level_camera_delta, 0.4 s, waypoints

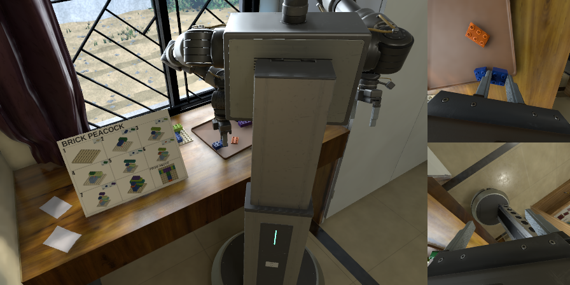R 539 708 990, -6 94 -35, 23 -33 -92, 110. L 2 854 1075, 0 100 0, 20 0 -98, 30. Base. Camera 924, -3 63 78, 100 5 0

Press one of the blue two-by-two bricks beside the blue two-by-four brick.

R500500500 L358470560499477500470 B500500500
